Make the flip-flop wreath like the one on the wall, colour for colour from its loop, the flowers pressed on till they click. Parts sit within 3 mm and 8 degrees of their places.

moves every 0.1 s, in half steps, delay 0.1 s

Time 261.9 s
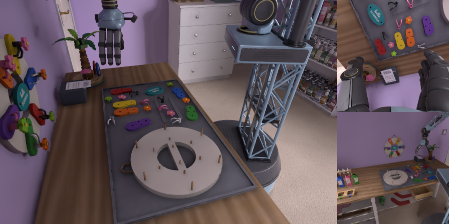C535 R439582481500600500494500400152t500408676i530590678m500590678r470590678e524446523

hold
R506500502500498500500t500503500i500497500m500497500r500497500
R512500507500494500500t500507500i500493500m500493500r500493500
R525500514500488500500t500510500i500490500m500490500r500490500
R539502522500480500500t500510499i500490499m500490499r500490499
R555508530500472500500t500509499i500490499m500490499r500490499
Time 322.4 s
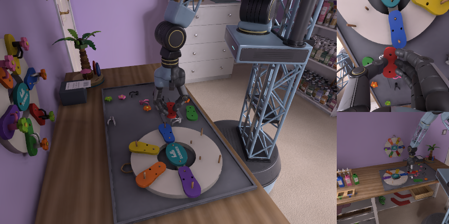C535 R498620430500600500400500503016t500476676i530514678m500515679r470516677e552453463

R569500422500562500500
R562500428500558500500
R554500437498550499500
R540500451498538499500
R530500467500528500500
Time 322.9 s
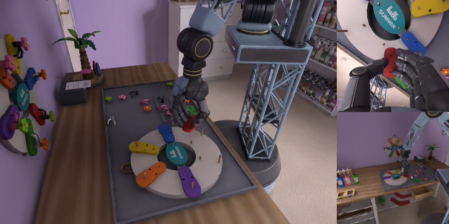C535 R515620410500600500416500555016t500477675i530515678m500516679r470509675e572457448

R519500479500516500500
R507498492
R500498500498502499500
hold
R500500500500500500500
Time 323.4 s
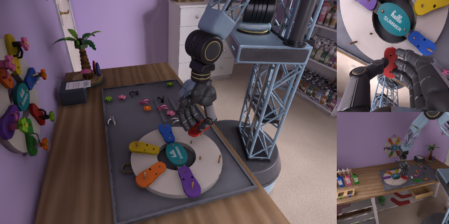C535 R520620405500600499425500566016t500477675i530515678m500516679r470509675e577458446

hold
hold
R493502495505506498500
R488506491508512497500
R493508491508508497500
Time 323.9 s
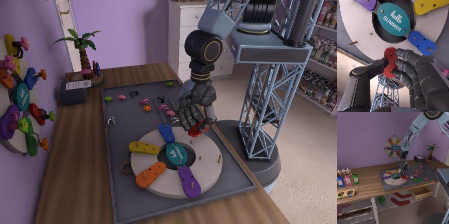C535 R519620405500600501426500568016t500477675i530515678m500516679r470509675e578459444

R497506497
R499506502
R499510502
R500516500
R500520500
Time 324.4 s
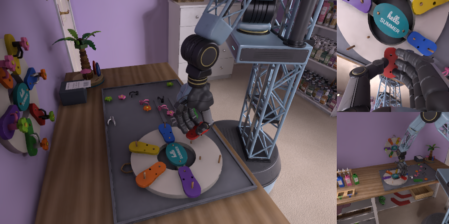C535 R518622404502600504429498570016t500477675i530515678m500516679r470509675e577463441

R500522500
R500522500
R500520500
R500518500
R499514502
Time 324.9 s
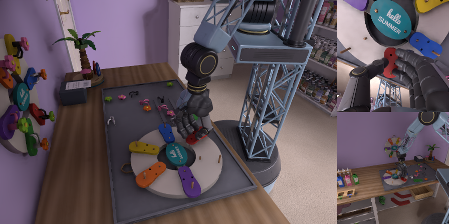C535 R518628403502600504429498570016t500477675i530515678m500516679r470509675e575466439

R499512502
hold
hold
hold
R500498500t500514495i500493497m500490496r500502501
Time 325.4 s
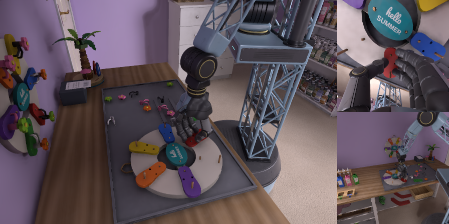C535 R518630404502600504429498570016t500477675i530515678m500516679r470509675e574468438

Rt500506498i500501499m500499498r500509503
Rt500497500i500510500m500508499r500516503
R500498500t500493501i500510500m500509499r500516503
Rt500491501i500511500m500511500r500511501
Rt500494500m500506500
hold
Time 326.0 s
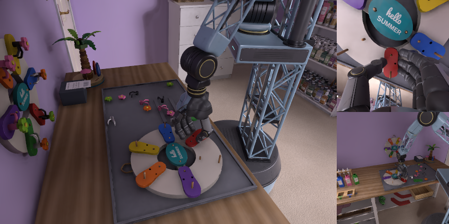C535 R518630403502600504429499570032t500471676i530526678m500526678r470526678e574467438

R502498501
R502490501
R499480502
R499468508500498500500
R500458522498492499500
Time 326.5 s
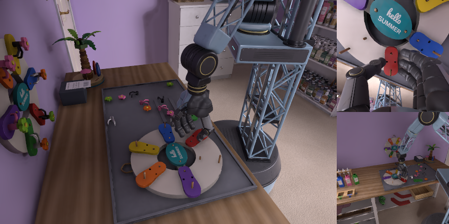C535 R518627404502600504429499570035t500469675i530528678m500528678r470527678e575466439

R503466553497478501500
R505480586497464501500
R507490610500452500500
R506496623498446499500
R506502623498446499500
